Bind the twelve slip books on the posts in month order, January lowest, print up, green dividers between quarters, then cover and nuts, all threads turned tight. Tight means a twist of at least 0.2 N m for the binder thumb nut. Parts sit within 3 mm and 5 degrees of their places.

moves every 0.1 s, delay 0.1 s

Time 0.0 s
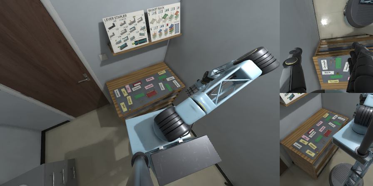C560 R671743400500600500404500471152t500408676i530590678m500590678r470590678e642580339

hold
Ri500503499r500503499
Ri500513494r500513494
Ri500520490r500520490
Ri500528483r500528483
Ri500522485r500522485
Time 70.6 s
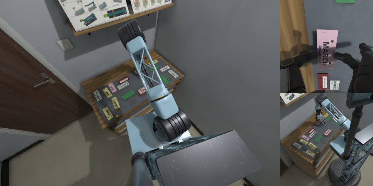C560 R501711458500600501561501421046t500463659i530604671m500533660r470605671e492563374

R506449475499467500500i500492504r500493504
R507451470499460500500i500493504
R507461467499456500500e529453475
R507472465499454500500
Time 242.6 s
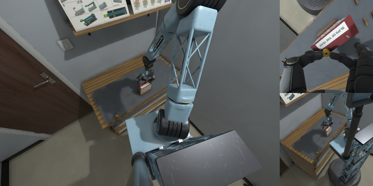C560 R520695401500600500401500511018t500478658i530595676m500519660r470605672e551525354

Rt500503499i500501499m500494498r500504497
Ri500502499m500495498
Ri500503499m500494498r500505497
R501501500500502500500t500504498i500501499m500493497r500505497
R500501500500511500500t500505498i500499500m500492497r500504497
R499501500500524500500i500498501
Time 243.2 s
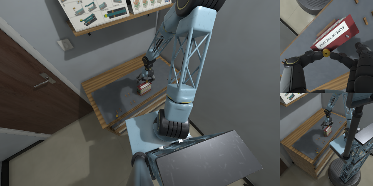C560 R520695401500600500401500514018t500478658i530597675m500520659r470607671e550525354

R499501501500538500500
R500501501500549500500i500499501r500496502
R500501501501554500500r500494503
R500501501501555500500
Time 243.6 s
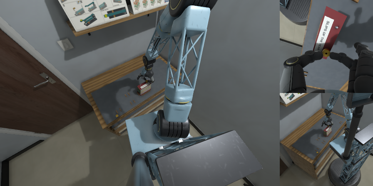C560 R520695401500600500426500567018t500478658i530595676m500519660r470606671e544524353

R500501502500555500500r500494503
R500501502500555500500r500494503
R501501502500556499500e477500497
R501501501500556499500r500496502
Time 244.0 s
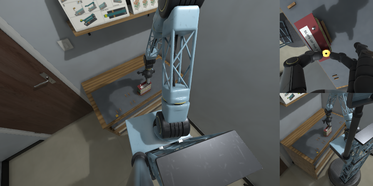C560 R520695401500600500498500600018t500478658i530595676m500519660r470599675e533523351

R501501501501555500500
R501501501501555500500
R501501501501555499500
R501501502500555499500
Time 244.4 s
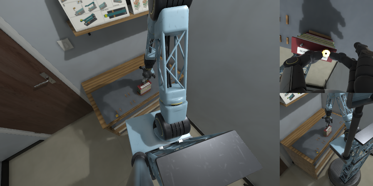C560 R521695401500600500571500570018t500477658i530595676m500519660r470596676e524523350

R501501502500555500500
R501501502501555500500
R502501501501555499500
R501501501500555499500
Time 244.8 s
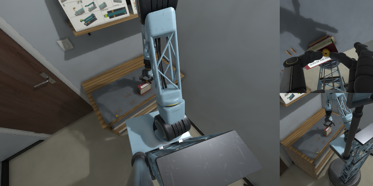C560 R520695401500600500600500497018t500477658i530595676m500519660r470596676e513524347

R501501502500555499500
R502501502501555499500
R501501501501554500500
R501501501500552500500t500505498m500494497r500499500
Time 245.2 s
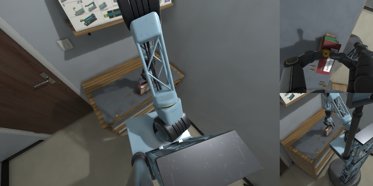C560 R520695400500600500560500420018t500477658i530595676m500519660r470596676e498528345

R502501501500544500500t500502499m500498499
R501501501500533499500t500499500m500501500r500501500
R502501501500519499500r500501500
R501500501500507500500t500498500m500501500
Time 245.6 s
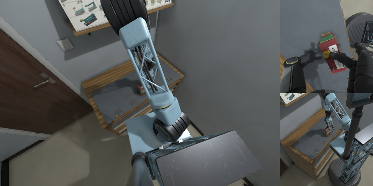C560 R520695401500600500516500401019t500477658i530595676m500519660r470596676e491530343

R500500500t500498500m500501500
Rt500496500m500503500
Rt500496500i500508496m500506500r500508496
Ri500517491m500505500r500516491
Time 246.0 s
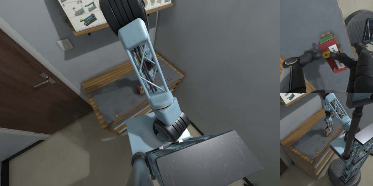C560 R521695400500600500513500401025t500474658i530596676m500522660r470597676e490531343

Ri500519489r500521487
R500500500500496500500i500516489r500518487
R500500500500487500500i500512490
R501500500500474500500i500510492r500508493
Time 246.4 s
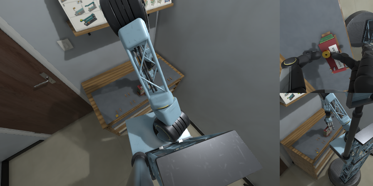C560 R520696400500600500522500402030t500472658i530617663m500525660r470619662e491530343

R501500500500460500500i500507494
R501500500500450500500i500504497
R500500501500446500500
R500500501499446500500i500501499r500501499
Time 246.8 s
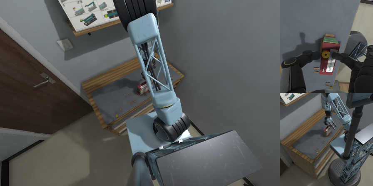C560 R521696401500600500572500431030t500472658i530624657m500526660r470624658e498528345

R500499501499445500500
R500500500500445500500
R500500500500445501500
R500500500499446501500
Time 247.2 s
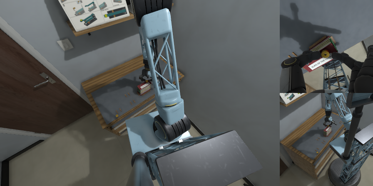C560 R521696401500600500599500516030t500472658i530624657m500526660r470625657e513524348

R500500501500446500500e530496506
R500500500500445500500
R500499500500445500500
R499500500499446501500
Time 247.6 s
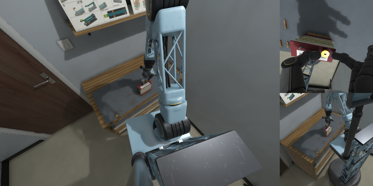C560 R521696401501600501555499583030t500472658i530625657m500526660r470625657e524523350

R499500500499446501500
R500500500500445500500
R500500500500445500500
R499500499499446500500
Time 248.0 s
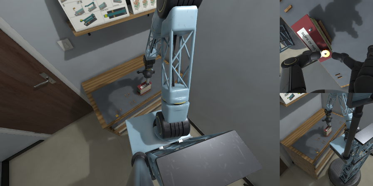C560 R520696401501600501486500599030t500472658i530625657m500526660r470625657e532523351

R499500500499446501500
R500500499500446501500
R500500499500445501500
R499500499500450500500t500503500m500498500
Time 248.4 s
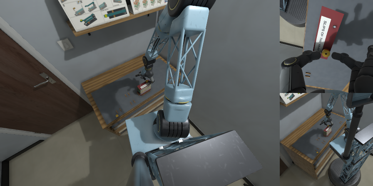C560 R520696401500600500418500558030t500472658i530625657m500526660r470625657e542524353

R500500500500463500500t500507500m500494500
R500500499500477500500t500510500m500491500
R500500500500489500500t500504500m500495500
Rt500502500m500495500
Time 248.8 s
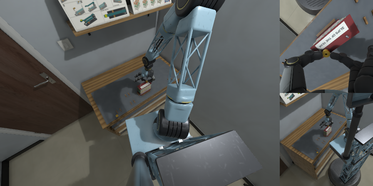C560 R520696401500600500401500512018t500478658i530625657m500520660r470625657e550525354

Rt500498499i500500501m500498499
Rt500500499i500496504m500495498r500496504
R500500500500505500500t500500498i500493506r500493506
R500500501500515500500t500502499i500493506m500494498r500493506
R500500501500528500500i500493506m500495498r500494505
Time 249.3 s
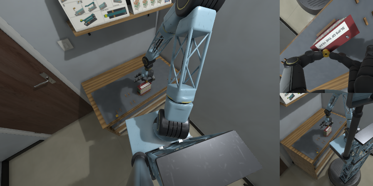C560 R520696401500600500401500513017t500478657i530622660m500518660r470622660e550525354

R500500502500542500500t500503499i500492506m500494498r500493505
R501500501500551500500t500504498r500492505
R501500501500555500500t500505498m500493497r500493505
R501501501500555500500i500494504m500492497r500492505
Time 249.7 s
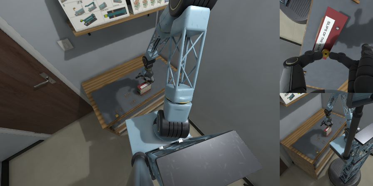C560 R520696401500600500423500564017t500477658i530612667m500517660r470613667e542524353

R501501501500554500500i500493505r500492505
R501500501500554500500i500492505r500492505
R501501501500554499500i500496502r500493504
R501501500500554499500
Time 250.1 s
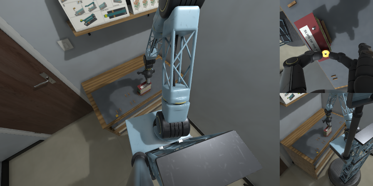C560 R520696401500600500495500600016t500477658i530605672m500517660r470604672e533523352

R501501500501554499500i500498501
R501501500501554500500i500496502r500497501
R501501500500554500500
R501501500500554500500
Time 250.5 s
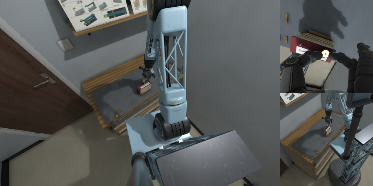C560 R521696401500600500576500566016t500477658i530601674m500517660r470598675e520524349

R501501500500554499500i500497501r500497501e475504495
R501501500500554499500
R501501501500555499500i500497501
R501501501500555499500i500497501
